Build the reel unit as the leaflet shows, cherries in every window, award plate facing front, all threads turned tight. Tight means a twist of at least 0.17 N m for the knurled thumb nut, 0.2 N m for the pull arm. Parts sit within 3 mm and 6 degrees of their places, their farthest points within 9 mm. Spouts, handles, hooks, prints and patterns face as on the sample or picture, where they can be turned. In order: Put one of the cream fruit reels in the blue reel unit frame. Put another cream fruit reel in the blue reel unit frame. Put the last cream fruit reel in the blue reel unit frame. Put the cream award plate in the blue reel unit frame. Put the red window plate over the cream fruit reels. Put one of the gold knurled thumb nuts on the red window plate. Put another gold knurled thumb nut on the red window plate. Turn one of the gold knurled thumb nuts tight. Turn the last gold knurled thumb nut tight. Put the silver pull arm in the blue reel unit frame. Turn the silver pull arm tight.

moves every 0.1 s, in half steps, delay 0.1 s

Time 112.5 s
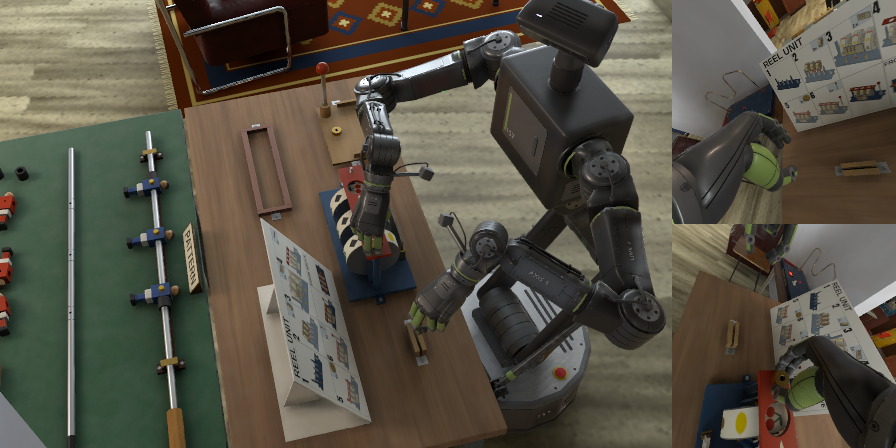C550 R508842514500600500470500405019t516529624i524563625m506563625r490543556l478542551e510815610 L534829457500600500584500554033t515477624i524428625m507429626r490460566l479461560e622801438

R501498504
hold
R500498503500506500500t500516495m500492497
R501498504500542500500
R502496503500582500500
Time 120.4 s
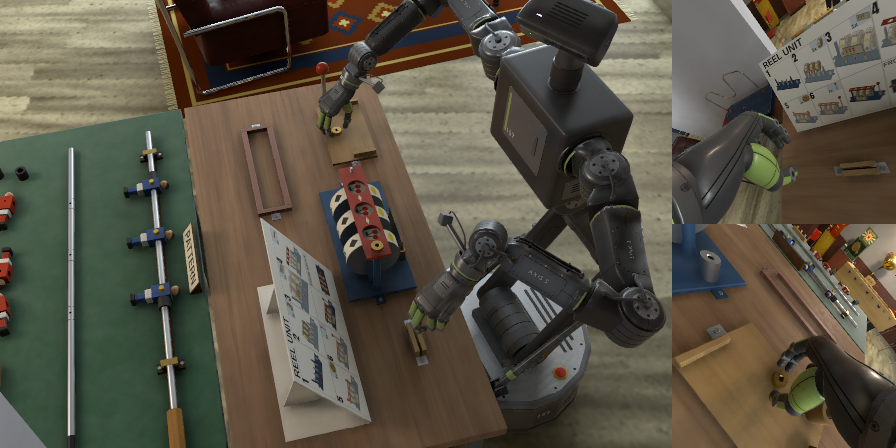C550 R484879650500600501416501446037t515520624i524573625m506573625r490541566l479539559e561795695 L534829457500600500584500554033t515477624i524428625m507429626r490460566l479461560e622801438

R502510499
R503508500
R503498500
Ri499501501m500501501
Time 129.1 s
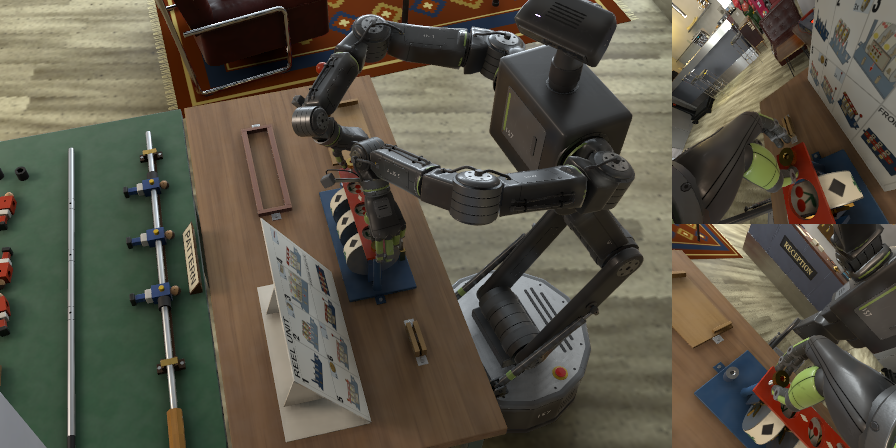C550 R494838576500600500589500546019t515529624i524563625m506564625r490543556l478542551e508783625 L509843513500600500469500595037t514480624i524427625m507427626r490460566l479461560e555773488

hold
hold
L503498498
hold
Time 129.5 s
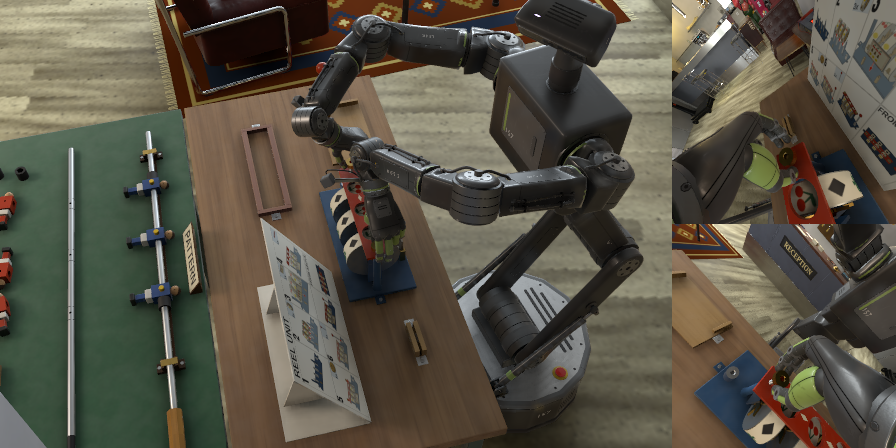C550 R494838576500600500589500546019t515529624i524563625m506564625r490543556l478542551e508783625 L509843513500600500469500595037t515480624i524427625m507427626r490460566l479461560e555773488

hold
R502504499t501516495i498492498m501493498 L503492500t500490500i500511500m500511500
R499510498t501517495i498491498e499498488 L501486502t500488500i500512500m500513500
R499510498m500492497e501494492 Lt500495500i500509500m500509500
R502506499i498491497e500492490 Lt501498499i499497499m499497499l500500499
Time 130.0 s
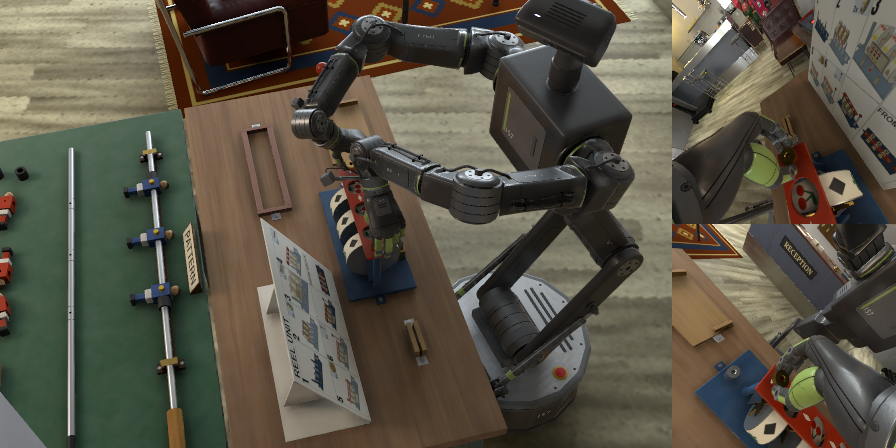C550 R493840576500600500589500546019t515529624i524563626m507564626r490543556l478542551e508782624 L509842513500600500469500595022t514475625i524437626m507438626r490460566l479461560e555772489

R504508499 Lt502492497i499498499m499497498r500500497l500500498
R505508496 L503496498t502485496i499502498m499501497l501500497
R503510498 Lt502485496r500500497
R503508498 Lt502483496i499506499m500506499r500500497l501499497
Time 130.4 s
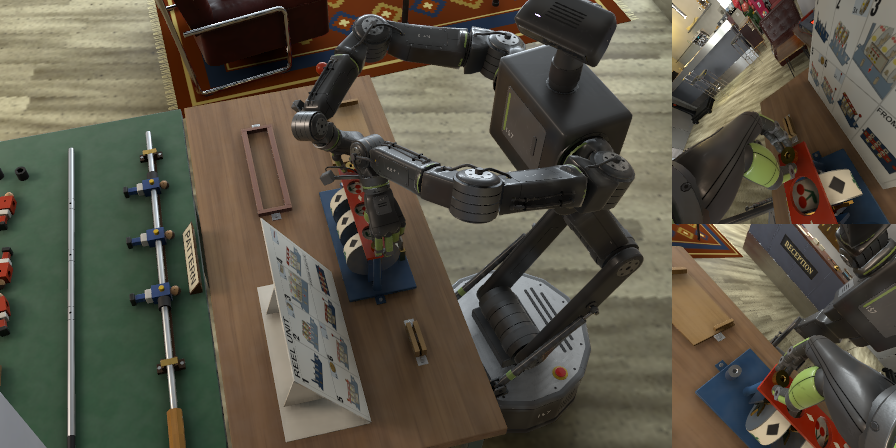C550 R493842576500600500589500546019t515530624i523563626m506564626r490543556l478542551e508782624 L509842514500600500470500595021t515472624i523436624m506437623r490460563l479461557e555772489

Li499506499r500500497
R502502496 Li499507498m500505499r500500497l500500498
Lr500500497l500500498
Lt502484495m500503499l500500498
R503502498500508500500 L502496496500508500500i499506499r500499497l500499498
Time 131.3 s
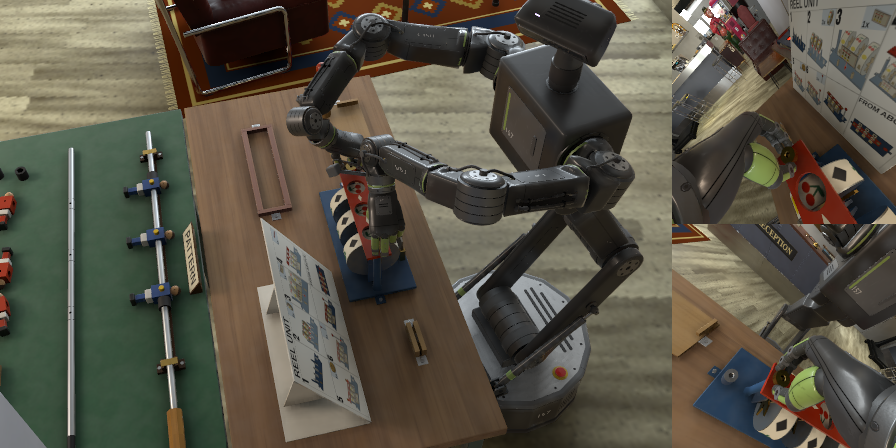C550 R493843576501600500599500517019t515530624i523563626m506564625r490543556l478542551e509783629 L509842513500600500499500600019t515472624i523437625m506439624r490459557l478459552e557770485

R502500499498612501500 L502496499498608501500
R503500500498612501500e532498596 L502496499500606500500t502483495i499509497m500506498e554490429
R502500499500612500500 L502496499500606500500
R502502499500612500500e543488587 L503496498501606502500e565508426
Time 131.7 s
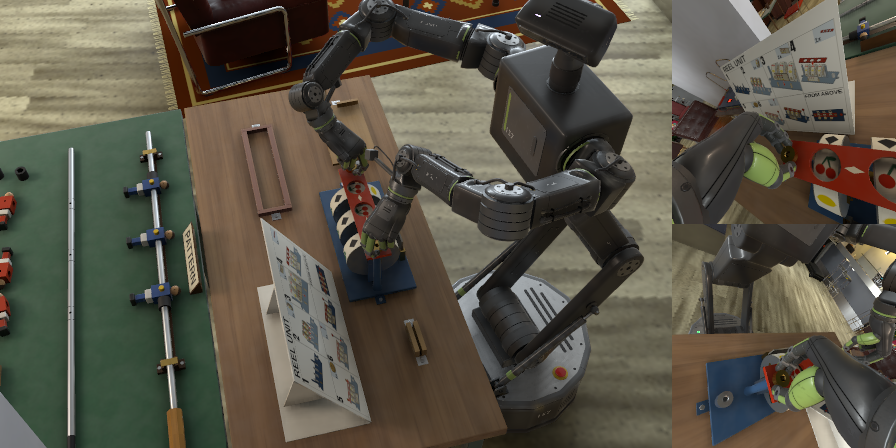C550 R494843576500600501573501432019t515530624i523563626m506564625r490543556l478542551e515783653 L509842513500600500577500563019t515471624i523436625m506438624r490458556l478458551e570766467

R502502499498606501500 L504496499501600502500
R503500500498600501500e542478559 L504496499500594500500
R501502502500588500500 L504496499500582500500t501485496i499511497r499499500e542504466
R501502502500574500500e526460521 L504496499500570500500
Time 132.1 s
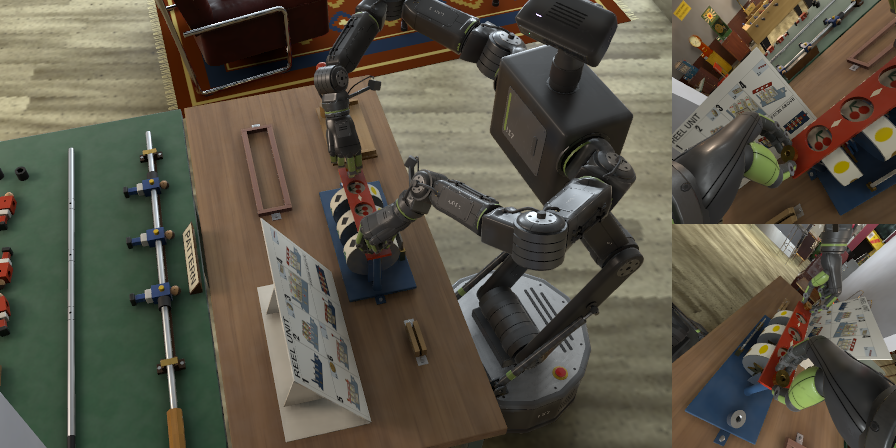C550 R494842576500600500507500400019t515530624i523563625m506564625r490543556l478542551e524778666 L509842513500600499600500496018t515470624i524435625m506438624r490458556l478458551e582768456

R501502502501566502500 L504498499500562500500
R501502502501564502500e513466500 L504498499500558500500
R501502502501562502500e506490501 L506496501502558499500e506516491
R501502502501562502500e497512502 L506496501502558499500
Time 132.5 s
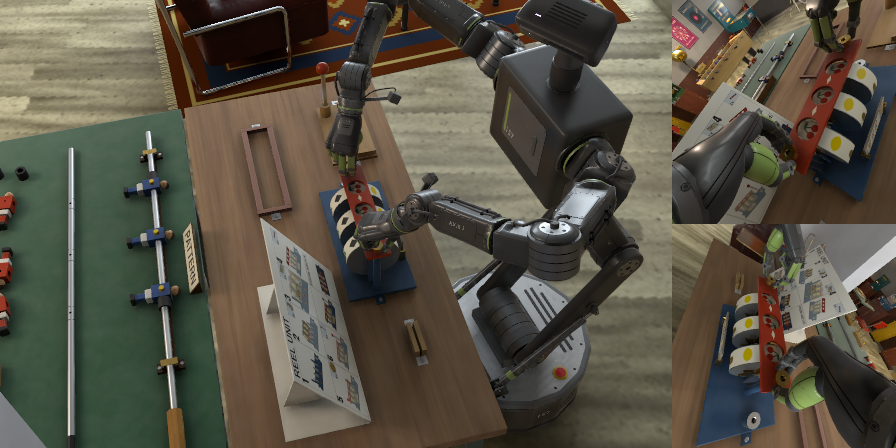C550 R494842576500600500460500408019t515529624i523563625m506564625r490543556l478542551e527771667 L509842513499600499588501452018t515469624i524434626m506437625r490457556l478458551e585771453

R501502502501562502500e489524498 L504498499500558497500t502487496i498513496m500509496
R501502502501568502500e480530487 L506496498500564497500
R501502502501580502500e470536473 L506496498500574497500
R501502502501590502500 L506498498499584498500
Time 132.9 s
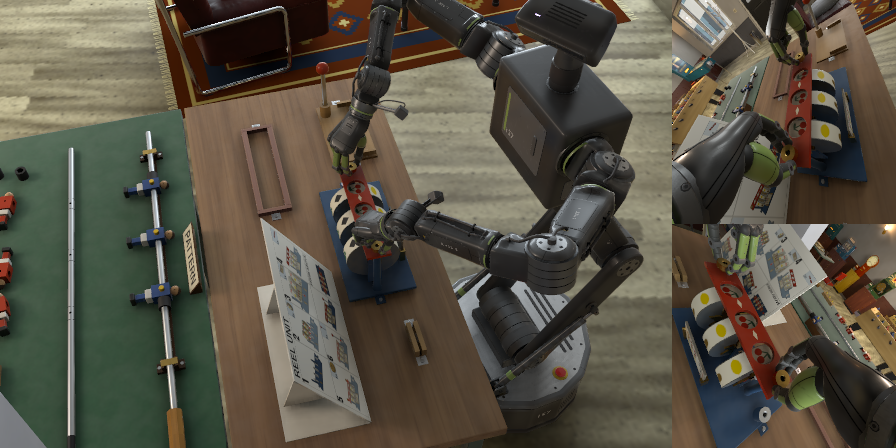C550 R494842576500600500423500437019t515529624i523563625m506564625r490543556l478542551e524777665 L508842513499600500557500418018t515469624i524434626m506437625r490457556l478458551e582781452

R500502503501600502500 L508498497499594498500
R498502501503608500500 L508498497500604497500e431534552
R500502500503610500500e455482391 L508498497499608496500e423520568
R501500502503612500500e464482387 L508498497498608497500e423514581
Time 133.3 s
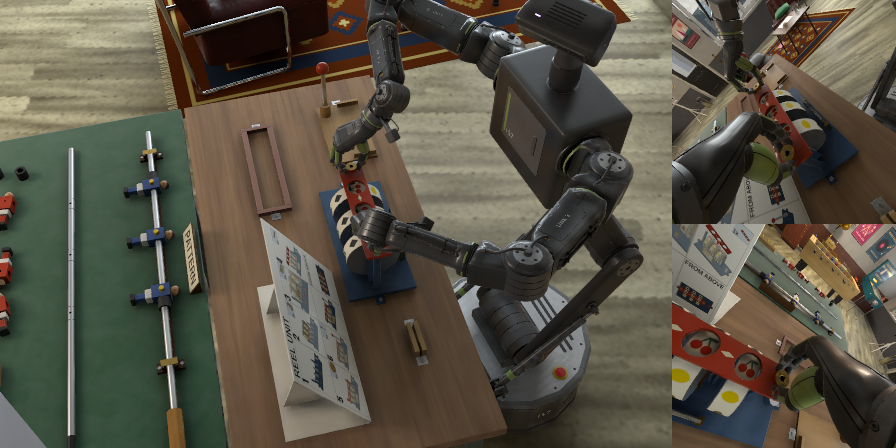C550 R494842576501600499400501505019t515529624i523562625m506563625r490543556l478542551e515775647 L508842513498600500491500400018t514469624i524435626m506436625r490457556l478458551e569789461

R501500502503612500500 L509498496498608497500e426510588
R501500502504612502500e484482399 L509498496498608497500e436504594
R503500500504612502500e499460403 L508498494498608497500e442498592
R503500500503604500500e506462418 L508498494498598497500t505486496i498511497e457496583
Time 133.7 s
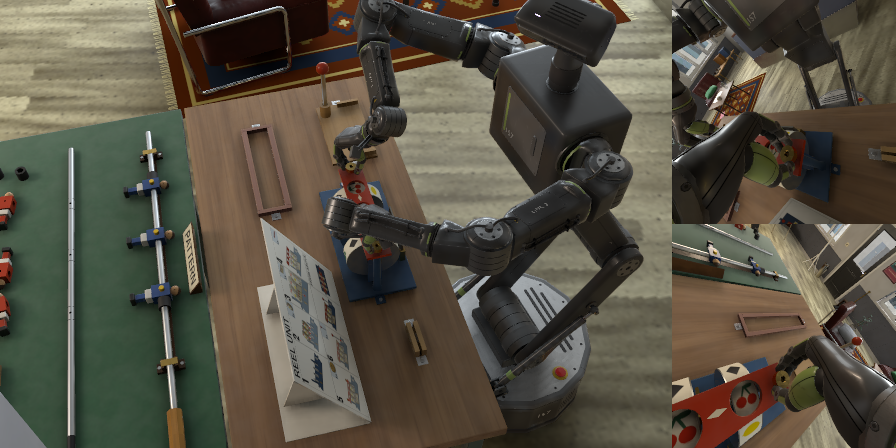C550 R493843576500600499435501576019t514528624i523562625m506563625r490543556l478542551e512769626 L508842514498600501423499437018t513470624i524436625m506437624r490457556l478458551e556790479

R502500499503568500500 L508498494498562497500
L505498494496524498500t507485496i498510497
R503500500500506500500
hold
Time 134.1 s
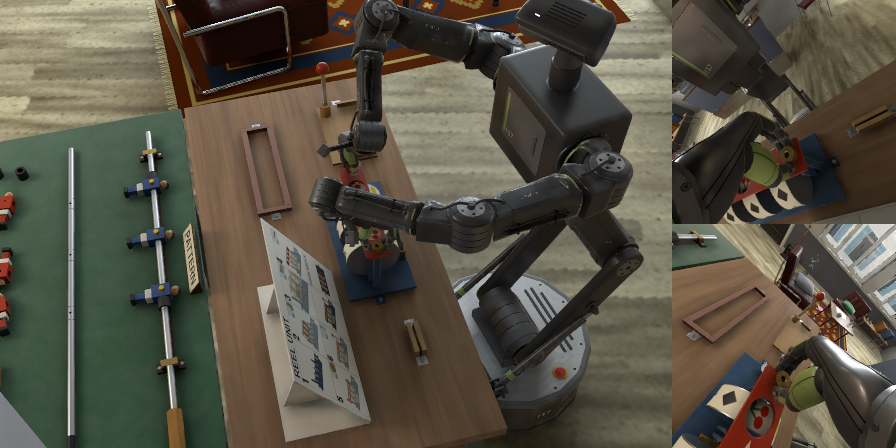C550 R493843576500600500469500595019t513529624i523562625m506563625r490543556l478542551e512767620 L508842514499600501405499470019t513471624i524437625m506438624r490457556l478458551e553789485

hold
R503498498503498500500t502513496i500495498m500495498 L505498494499498498500t505488497i499507498m500506498
R503496498503496500500t501505499i500498500m500498500 L504498495499496498500t502496499i500502499m500502499
R503496498502494499500t500499500i500501500m500501500 L504498495499494498500t500501500i500499500m500499500
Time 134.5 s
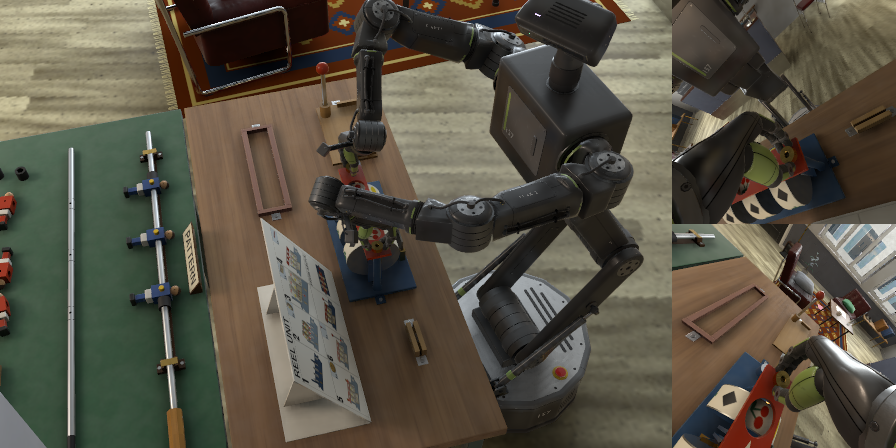C550 R493843576500600499469501595019t514529624i523562625m506563625r490543556l478542551e512767620 L508842514499600500405499470019t513471624i524437625m506438624r490457556l478458551e553789485

R502496499502488499500t500497500i499503500m500503500 L504498495499486498500t500503500i500497500m500497500
R502496499500452500500t500495500i499505500m500505500e506486521 L506498495499452498500t500505500i500496500m500496500
R503498500500414500500t500493500i500509500m500508500r500500503l500499504 L505498496502416499500t501507500i500493500m500493500r500502503l500501504
R506496501500396500500t501495500i501507500m500506500r500499504l500499503 L506496498502398499500t502505500m500493500r500501503l500501503e544504422
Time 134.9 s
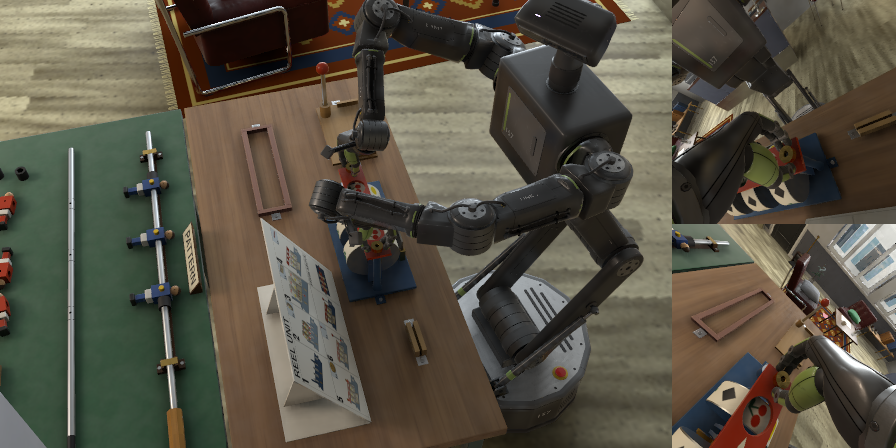C550 R493842576500600500446500584028t514524624i523566625m506568626r490543556l478542551e513765625 L508842513499600499415499448027t513475624i524432625m506432625r490457556l478458551e556790478

R506498501500392500500t501498500r500498507l501498506e516492578 L507496502500394497500i500497500m500494500r500502507l501502506
R504498502500392500500r500499504l501499503 L508494504503392498500m500498501r500500504l501500503
R504498502499392498500r500501503l500500503e524512602 L505496504503392498500m500501501r500500504l500500503e571492421
R501498502499392498500m500499500r500500502l500500502 L504496502503392498500r500500502l500500502
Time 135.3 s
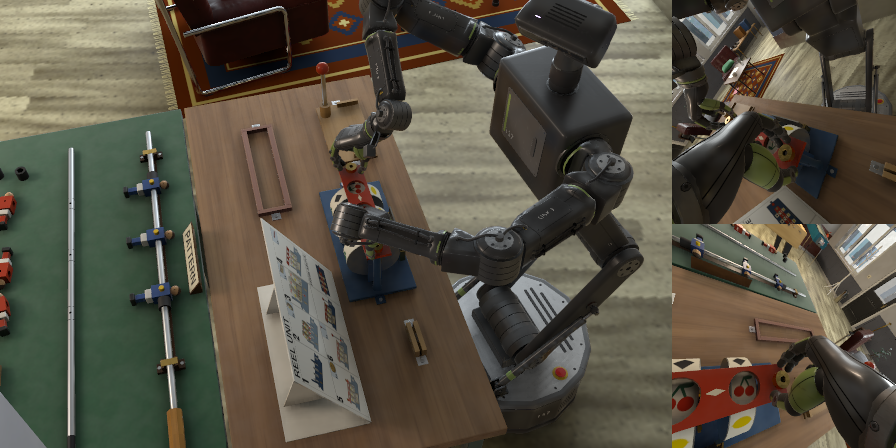C550 R494842575500600500405500530036t515521624i524572625m506573626r490541562l478539556e516764639 L508842513499600499466498406037t515479624i524428625m506426625r490459562l478460556e566790465

R501498502500392500500r500500502e537526602 L504496505503394498500r500500502e567470447
R501498502500402500500 L506498505504404499500
R501496502499412498500r500500501l501500501 L504496505503414500500r500501501l501500501
R501498502499420498500r500499501e524516545 L502498503503422500500r500501501e528432497
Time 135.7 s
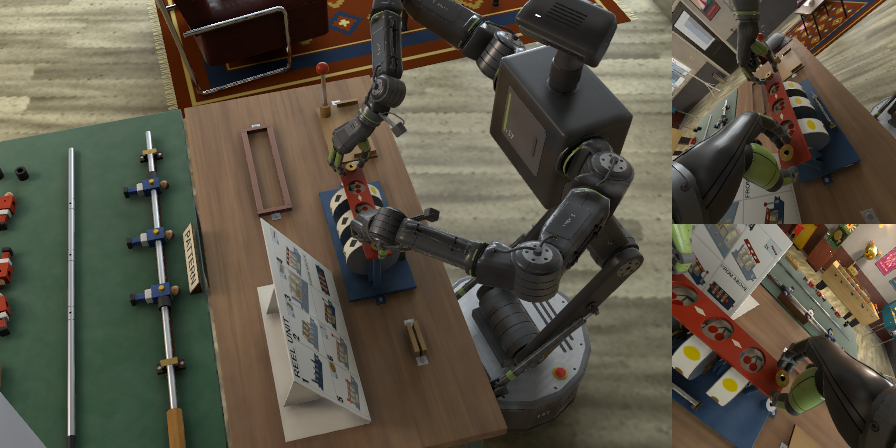C550 R494842576500600501415501447036t515521624i524572625m506572626r490541564l478539558e525770663 L509842513500600499546500411036t515479624i524428625m506428626r490459565l478460558e582781452

R498500501499430498500 L502498503503432500500
R500498500499438498500r500499501 L501498502502440499500r500500501l500501501
R500498500499440498500e499536516 L501500502502444499500
R502496499498440501500e492554513 L504498502500442500500e494464522
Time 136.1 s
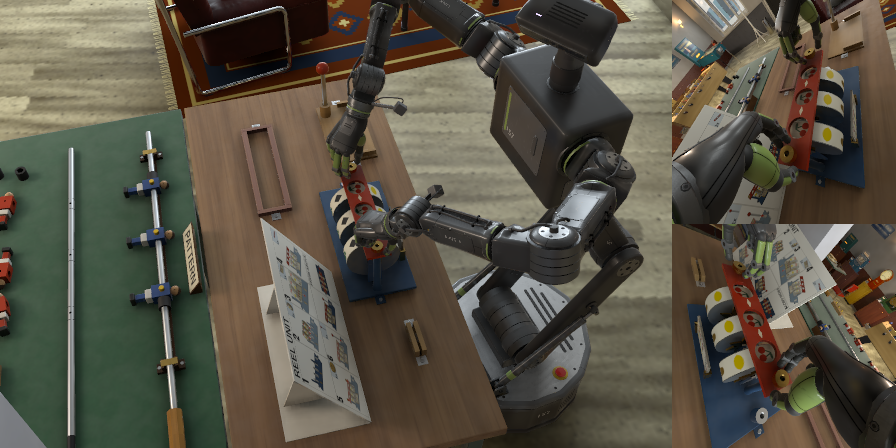C550 R494842576501600501451501413036t515521624i524572625m506572626r490540566l479539559e527774667 L509842513500600500582500443036t515479624i524428625m506428626r490460566l478461559e584766455

R503498500498438501500e489558506 L504498502500440500500e492498506
R503498500498436501500e484554495 L500496500500438500500
R502498499500430500500e477552482 L500498497501432502500
R503498500500416500500 L500498500501420502500
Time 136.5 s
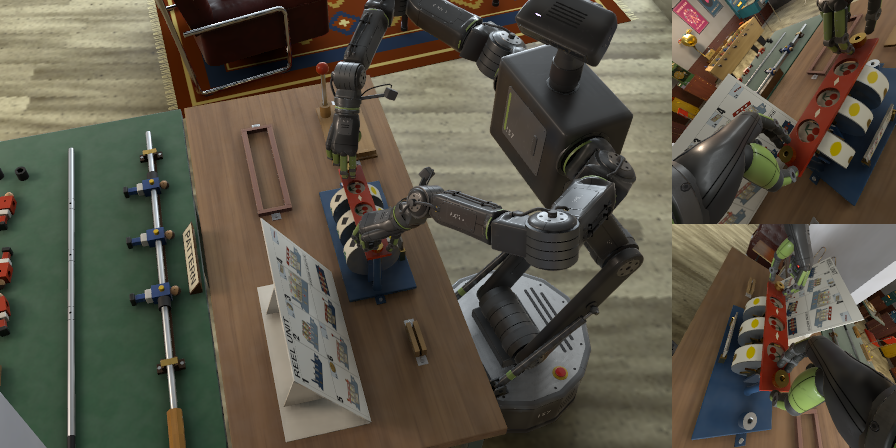C550 R493842576500600500494500400036t515521624i524572625m506572626r490540566l479539559e524786667 L509842513500600499599500484036t515479624i524428625m506428626r490459566l478461560e581765458

R503498500500402500500 L501498502503406500500
R502498499500394500500 L502498503502398499500
R502498499500392500500 L501498502502396499500e435488577
R502498499500390500500 L503498500502394499500
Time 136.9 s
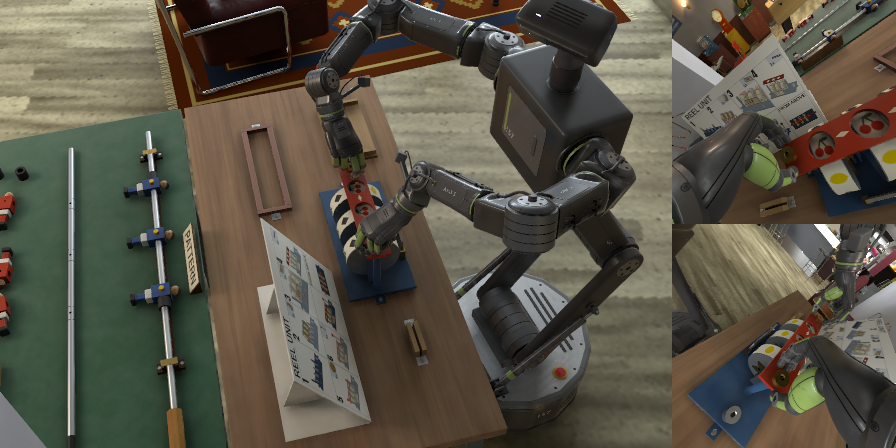C550 R493842577500600501553501415036t515521624i524572625m506572626r490540566l479540559e517790658 L509842514500600500591500542036t515479624i524428625m506428626r490459566l478461560e573764466

R502498499500390500500e464492399 L503498500502394499500
R503498498500390500500 L506500501500394497500e447514575
R502496499501390502500 L506500501500394497500
R503496498501390502500e487478412 L503496500502394499500
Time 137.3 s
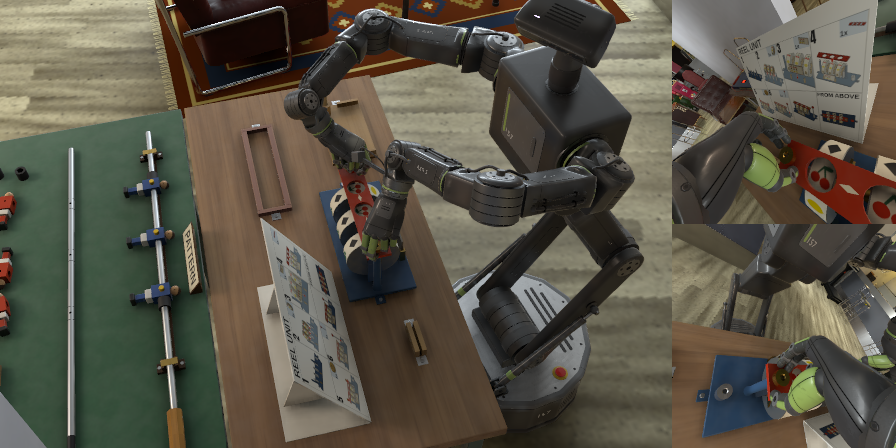C550 R493842576501600499599499489036t515521624i524572625m506572626r490540566l479540559e509789634 L508842514500600500526500597036t515479624i524428625m506428626r490459566l478461560e559765485

R502500499501402502500t500507500i500493500m500492500e495456424 L503502500502404499500t500493500i500507500m500508500
R500496500501440502500t500512500i500488500m500488500 L504500499500442500500t500489500i500512500m500513500
R503496500501476502500t500511500i500489500m500492500 L504498499500478500500t500489500i500511500
Rt500504500i500499500m500500499 Lt500497500i500506500m500503499
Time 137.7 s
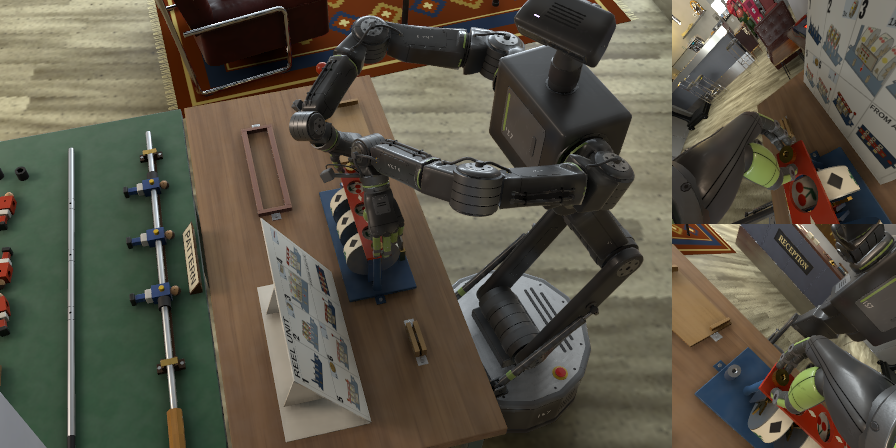C550 R493842576501600500590499544025t515527624i524567626m506567626r490540566l479540559e508783624 L508842514500600500472500596024t515474624i524434626m506434626r490459566l478461560e555769491

R500498500501498502500t501503499i499497499m500496498 L501498502500500500500t500496499i499502499m500502498
Rt501510497i499494498m500493497r500500498l500500499 L501500502500500500500t501490497i498505498m500505497r500500497l501499498
Rt502515495i498489497m500489496r500500497l500500497 L503498500t502484495i498508497m500509496
Rt502516495m500489496 Li499509497r500500497l501499497
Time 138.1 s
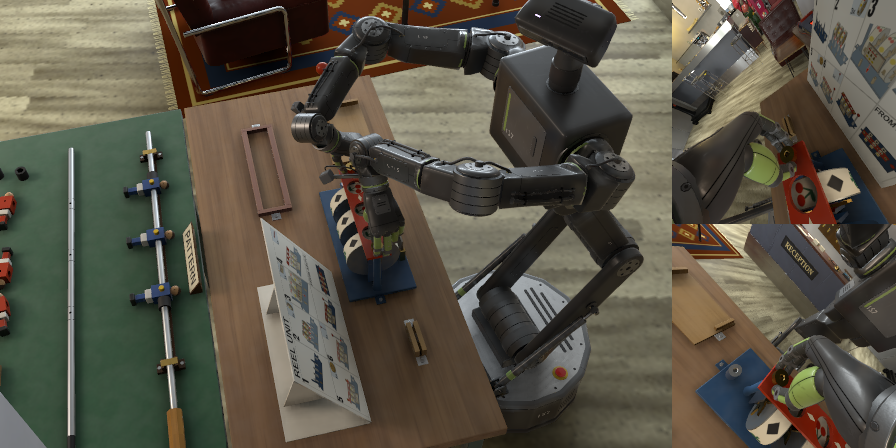C550 R493842576500600500588499547020t515530624i524565626m506565626r490540565l479540559e508783624 L508842514500600500470500595020t515471624i524436626m506436625r490459565l479461559e555770491

Rr500500497 Lt501484495i499511497m499510497r500500497l501500497
Rt501515495r500500497l501501498
Rl501501498 Li498510497r500500497l500500498
Rr500500497l501501498 Lr500500497l500500498
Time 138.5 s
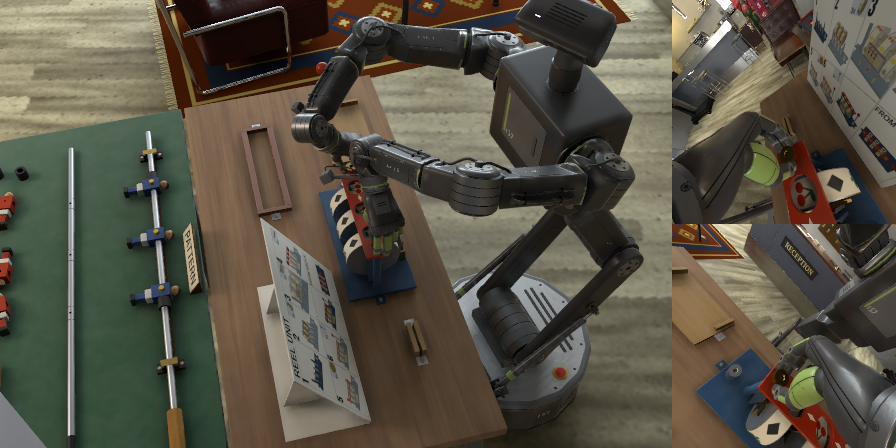C550 R493842576501600500588499547019t515530624i524565626m507565626r490540562l479540556e508783624 L508842514500600500470500595018t516471624i525437626m506437626r490460562l479460556e555770491

Rl500500498 L501496502
Rr500501497l500500498 Lr500499497l500499498
hold
Rr500501498l500501498
Lr500499498l500499498
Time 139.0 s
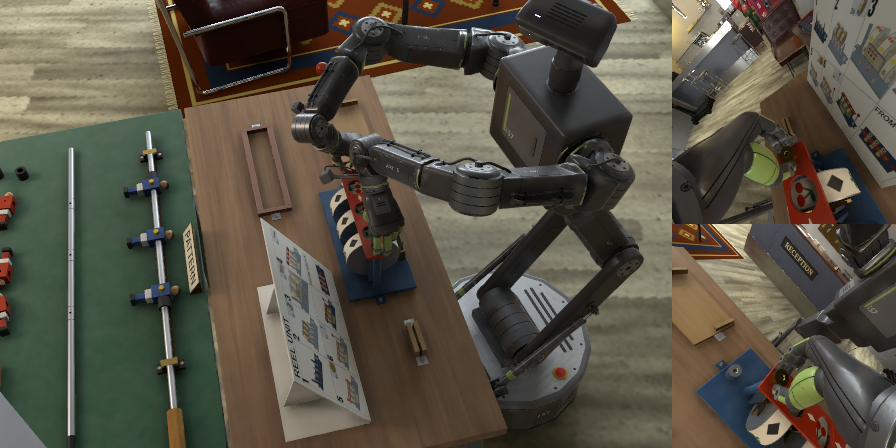C550 R493842576501600501588499547019t515530624i524565626m507565626r490541557l478541552e508783624 L508842514500600500470500595018t515471624i524436626m505437626r490459557l478459553e555770491

R501498502498530501500 L503496500500528500500
R501498502498574501500r500501499e503502540 L503496500501570502500e520476473
R502498503498602501500 L503496500501596502500
R504498502501610502500e513502578 L503496500498604501500e537472447
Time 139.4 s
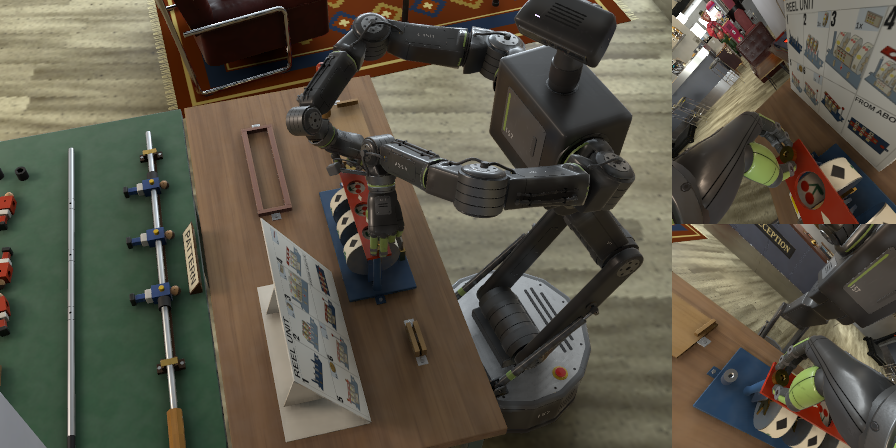C550 R493842576500600500599500515019t514530624i524564626m507565626r490541556l478541551e508783628 L508842514500600500502500600018t515471624i524437626m505437626r490458556l478459551e557767488

R503498500500612500500r499502499 L501496502498606501500
R503498500500612500500e528498594 L501496502500606503500e550488430
R503498500498612501500 L503496500501606502500
R504498499498612501500e543488590 L503496500500606500500e563506420
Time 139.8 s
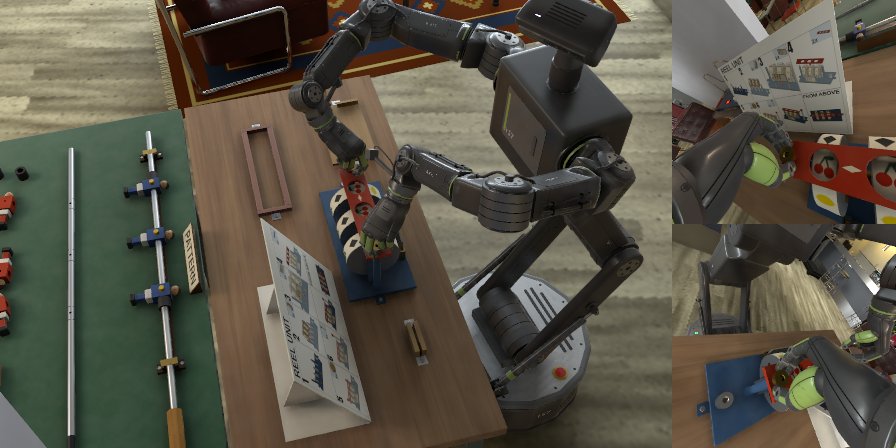C550 R493842576500600501578501438019t514530624i524564626m507564626r490543556l478542551e513783646 L509842514500600500572500569018t514471624i524437626m505437626r490458556l478459551e566763475

R504498499500606500500 L503496500498602501500
R503498500500600500500t503515496i499493498m499492498 L503496500500598503500e557514439
R503498500498594501500t504514496m499493498 L502496499501588502500e547506457
R503498500498580501500t504516495m499492497e529462526 L503496500500576500500e534498475
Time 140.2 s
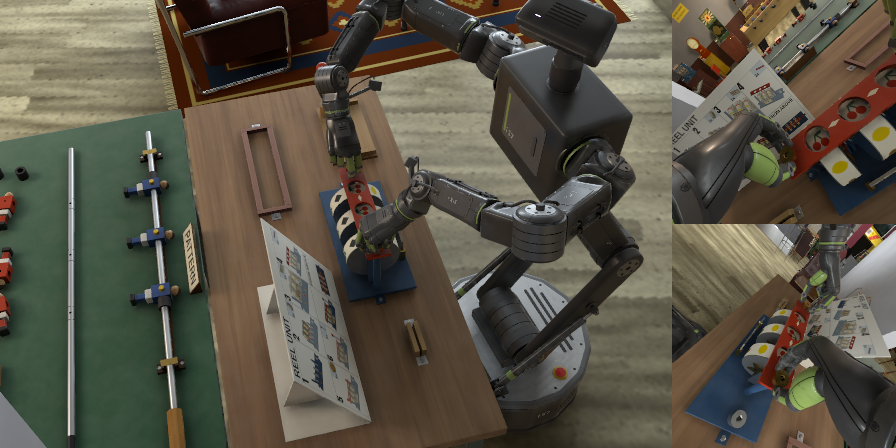C550 R494842576500600500505500400019t514529624i524563626m506564626r490543556l478542551e524779665 L509842514500600500600500495019t514471624i524437626m505437626r490458556l478459551e581765458

R503500500500568500500t503517495i499492497 L503496500500566500500
R503500500503564500500t502515496i499493498 L503496500500562500500
R503498500502564499500t502511497i499494498m500495498e506484501 L503496500501560502500e508518487
R503498500500562500500t502513496i498493498m500494498e500508503 L503496498501558502500
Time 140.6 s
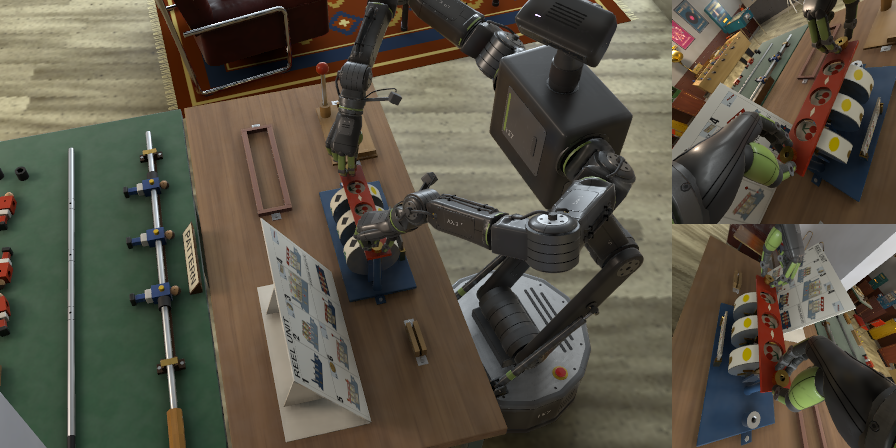C550 R494842576500600501459501409019t514529624i524563625m506564626r490543556l478542551e527772667 L509842514500600500587500450018t514471624i524437626m505437626r490458556l478459551e584767455

R503500500500562500500t503515496m500493498e490522497 L502496499498558501500
R503500500501566502500t503517495i498492498m500492497e482532489 L504496499498564501500
R502498499501576502500e472534476 L503496498500574500500
R502498499501586502500i499491497e463526461 L503496498500582500500
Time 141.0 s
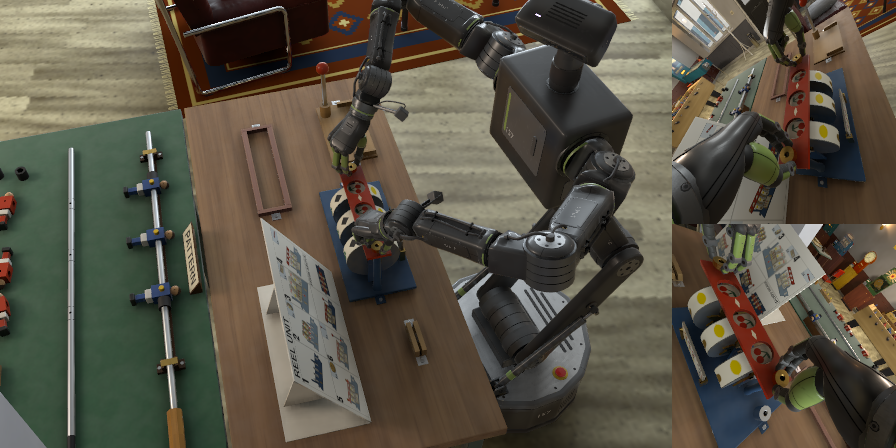C550 R494842576500600500420500439019t515530624i524564626m506564626r490543556l478542551e524777666 L508842514500600500555500416018t515471624i524436626m505437626r490458556l478459551e582779452

R502498499500596500500t502516495 L503496498498592501500
R502498499500604500500e452486411 L503496498498600501500
R502498499501610502500e455472391 L503496498500606500500
R502498499501612502500e463472385 L503496498498608501500
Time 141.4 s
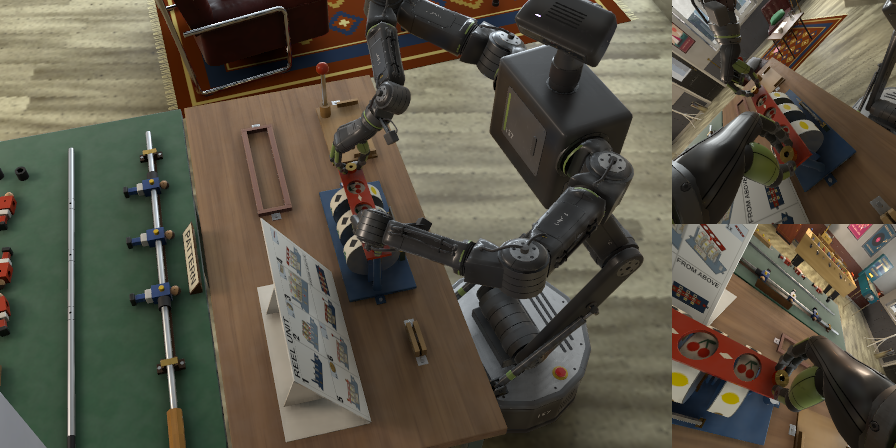C550 R494842576501600500400501499019t515529624i524563625m506564625r490543556l478542551e517777654 L508842514500600500497500400018t515470624i524436626m505437626r490458556l478459551e574787457

R500498500501612502500 L503496498498608501500
R500498500501610502500e483474398 L504496499498606501500e434502595
R500498500502610499500e498454401 L504498499497606500500
R500496500500610500500e505458414 L504498499496606501500
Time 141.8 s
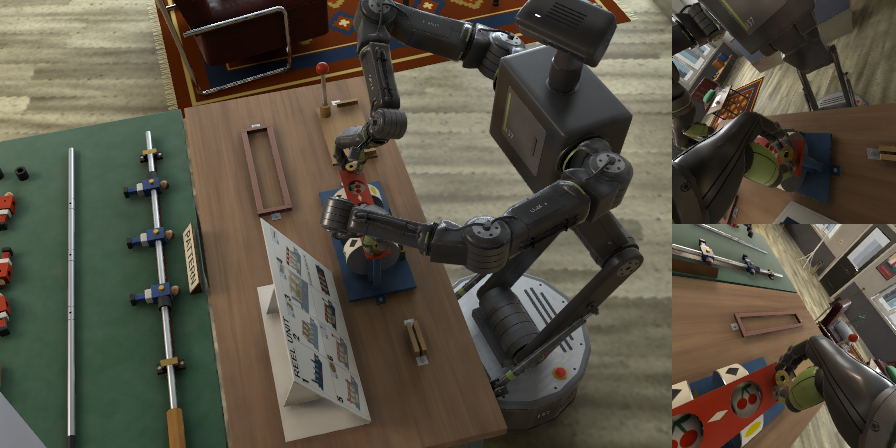C550 R494843576500600500430500572019t514529624i524563625m506563625r490543556l478542551e511772632 L508842514500600501427500432018t515470624i524436626m505437626r490458556l478459551e559790474

R502496499500580500500 L504496499498576501500
R502496499500536500500
L503496498500508500500
hold
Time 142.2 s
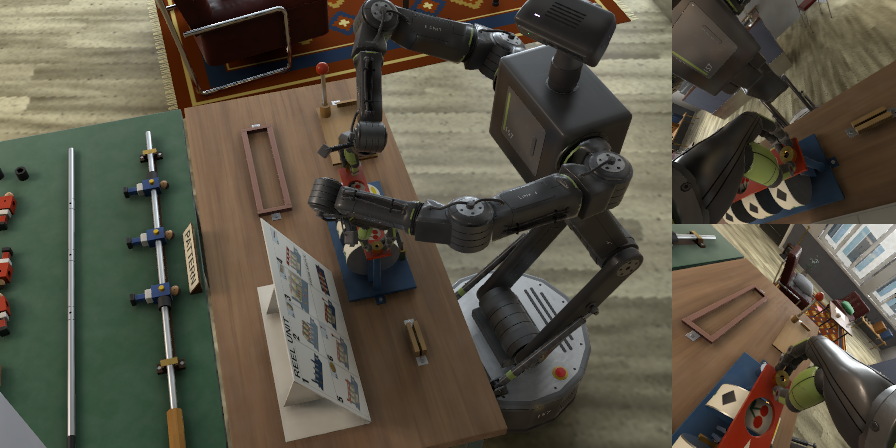C550 R494843576500600500469500595019t513529624i524563625m506564626r490543556l478542551e512768621 L508842514500600501405500470018t514471624i524437625m505437626r490458556l478459551e553789486

Rt504516495i498494498
Rt504512497i499496499m500495498
L503496498498498501500
Rt502508498i500497499m500497499 Lt501490497i499507498m501506497r500499500
